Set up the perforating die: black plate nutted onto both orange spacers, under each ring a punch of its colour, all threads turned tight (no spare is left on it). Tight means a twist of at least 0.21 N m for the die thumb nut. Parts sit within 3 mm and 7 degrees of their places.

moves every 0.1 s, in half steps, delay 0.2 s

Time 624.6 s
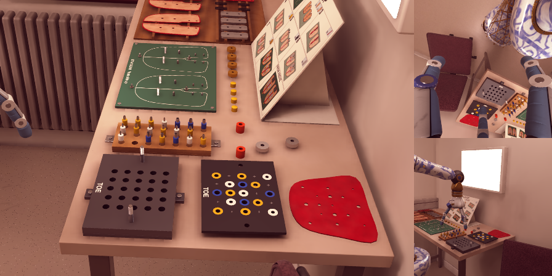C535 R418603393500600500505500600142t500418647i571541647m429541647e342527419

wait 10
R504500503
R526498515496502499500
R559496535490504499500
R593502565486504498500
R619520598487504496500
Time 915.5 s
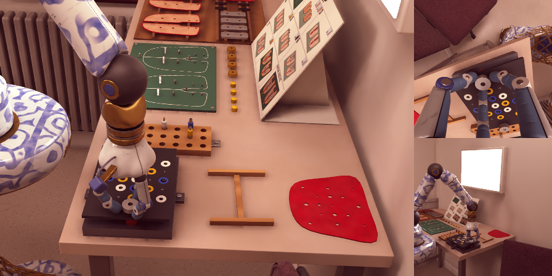C535 R470655420500600500441500581027t500479647i519511646m481511647e417536447

R500500500500600500500t500509497i491497496m509493495
R500500500500602500500t500513495i486494493m514490492
R500500500500604502500i486494493
R500500500500604502500t500510496m513490493
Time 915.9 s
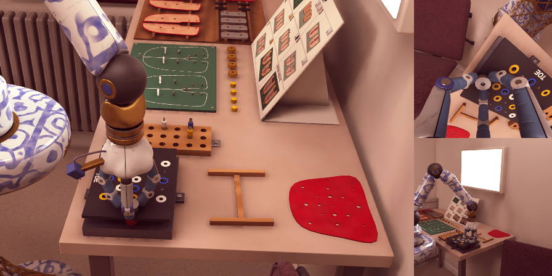C535 R470655420500600500501500600025t500481646i518509646m482512647e419535450

R502500500500604500500
R502500500500604500500m513489493
R500500500500604500500
R500500498500604500500
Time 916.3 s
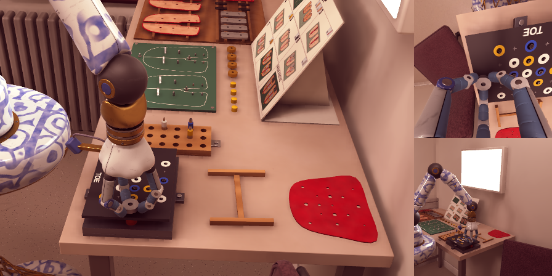C535 R470655420500600500571500571023t500482646i518509646m483512646e421535453

R500500498500604500500
R500500498500604500500i485495493
R500500498500604500500
R500500498500604500500
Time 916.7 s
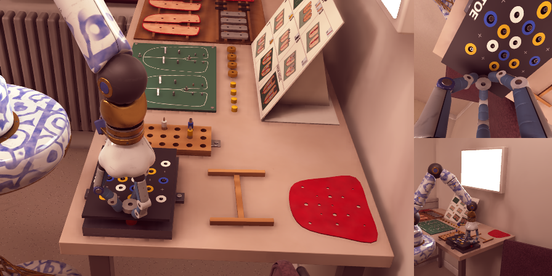C535 R470655421500600500600500501023t500482646i518509646m483511646e423536457

R499500496500604500500e517506524
R499500496500604502500
R498500498500604502500
R498500498500604500500
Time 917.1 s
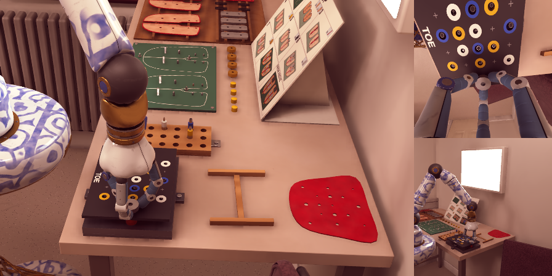C535 R470655421500600500572500431023t500481646i518509646m483511646e426536461

R498500498500604500500
R498500496500604500500i485496493m512489493
R498500498500604502500
R496500499500604502500
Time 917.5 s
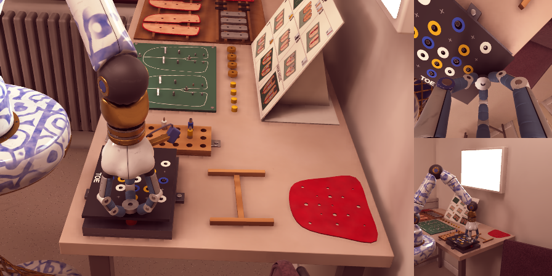C535 R470655421500600500504500400023t500481646i518509646m483511646e429538466

R496500499500604502500
R496500499498604500500
R496500501498604502500
R496500501500604502500
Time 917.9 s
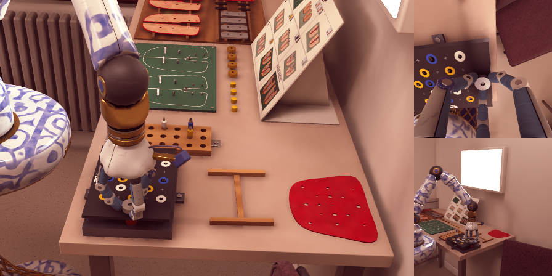C535 R470655420500600501433500426023t500481647i517509646m482510646e433540470

R498502500500604502500e526522533
R498502500500604500500
R498500500500596500500
R498500500500560502500
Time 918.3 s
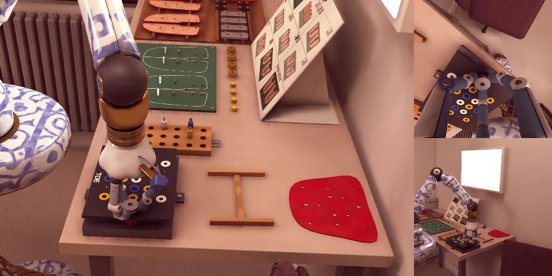C535 R470655420500600500400500494023t500481647i516510646m482510646e438543477

R498500502500522502500
Ri488495494m514492493
R500500500500500500500
Rt500508497i491496496m511494495
